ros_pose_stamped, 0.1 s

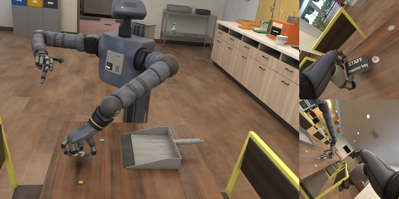R 507 -61 197, 53 59 -61, 12 66 74, 96, tips 15 -12 123, 24 105 124, 6 106 125, -10 40 66, -22 39 60. L 672 369 47, 8 10 -99, -72 69 1, 31, tips 15 -16 108, 16 -78 109, 6 -45 63, -10 -42 56, -22 -42 51. Camera 1246 1041 661, -76 -52 -39, -60 79 11
right_pose: {position: {x: 0.5066, y: -0.0613, z: 0.1965}, orientation: {x: 0.167, y: 0.880, z: 0.379, w: 0.231}}
right_gripper: {position: 0.0960}
right_thumb: {thumb_x: 0.0150, thumb_y: -0.0123, thumb_z: 0.1230}
right_index: {index_x: 0.0237, index_y: 0.1054, index_z: 0.1243}
right_middle: {middle_x: 0.0061, middle_y: 0.1063, middle_z: 0.1253}
right_ring: {ring_x: -0.0102, ring_y: 0.0398, ring_z: 0.0659}
right_little: {little_x: -0.0216, little_y: 0.0389, little_z: 0.0602}
left_pose: {position: {x: 0.6720, y: 0.3695, z: 0.0468}, orientation: {x: -0.392, y: 0.918, z: 0.029, w: 0.058}}
left_gripper: {position: 0.0309}
left_thumb: {thumb_x: 0.0153, thumb_y: -0.0156, thumb_z: 0.1084}
left_index: {index_x: 0.0157, index_y: -0.0778, index_z: 0.1089}
left_middle: {middle_x: 0.0060, middle_y: -0.0452, middle_z: 0.0631}
left_ring: {ring_x: -0.0097, ring_y: -0.0425, ring_z: 0.0559}
left_little: {little_x: -0.0218, little_y: -0.0420, little_z: 0.0509}

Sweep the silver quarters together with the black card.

right_pose: {position: {x: 0.5066, y: -0.0612, z: 0.1966}, orientation: {x: 0.167, y: 0.880, z: 0.379, w: 0.231}}
right_thumb: {thumb_x: 0.0149, thumb_y: -0.0120, thumb_z: 0.1231}
right_index: {index_x: 0.0231, index_y: 0.1056, index_z: 0.1243}
right_middle: {middle_x: 0.0059, middle_y: 0.1063, middle_z: 0.1253}
right_ring: {ring_x: -0.0102, ring_y: 0.0399, ring_z: 0.0658}
right_little: {little_x: -0.0214, little_y: 0.0389, little_z: 0.0600}
left_pose: {position: {x: 0.6726, y: 0.3692, z: 0.0447}, orientation: {x: -0.392, y: 0.918, z: 0.030, w: 0.058}}
left_gripper: {position: 0.0159}
left_thumb: {thumb_x: 0.0154, thumb_y: -0.0224, thumb_z: 0.1073}
left_index: {index_x: 0.0163, index_y: -0.0716, index_z: 0.1074}
left_middle: {middle_x: 0.0060, middle_y: -0.0450, middle_z: 0.0633}
left_ring: {ring_x: -0.0101, ring_y: -0.0420, ring_z: 0.0564}
left_little: {little_x: -0.0215, little_y: -0.0420, little_z: 0.0508}
